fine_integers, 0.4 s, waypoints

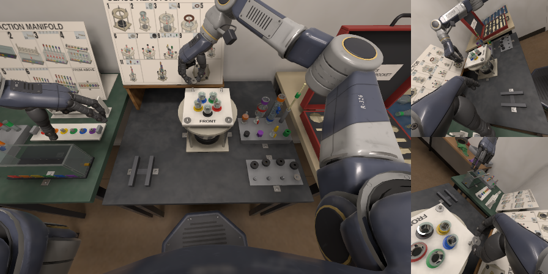R 575 -1 208, -1 0 -100, -11 99 0, 15, tips 15 30 124, 23 62 125, 6 59 125, -10 42 56, -22 42 51. L 368 296 244, 0 -1 -100, -43 90 -1, 96, tips 15 11 123, 24 -105 124, 6 -105 125, -10 -40 66, -22 -39 59. Base. Camera 103 -4 570, 53 -5 -84, -8 -100 0
57490,-148,20800,1665,-31309,29,1521,1483,3044,12434,2341,6209,12518,648,5919,12532,-1005,4194,5602,-2197,4186,5072,36835,29608,24361,-6999,30611,-105,9600,1513,1130,12332,2368,-10508,12444,597,-10510,12547,-974,-3981,6566,-2157,-3925,5930,0,0,0

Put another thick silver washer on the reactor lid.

57771,334,19613,1642,-31387,-22,103,1583,3844,12234,2341,5809,12418,624,5443,12347,-1055,4149,5690,-2126,4097,5142,36836,29496,24362,-6998,30605,-92,9600,1471,1132,12340,2361,-10523,12497,688,-10600,12540,-989,-3999,6505,-2115,-3904,5928,1,-2,1
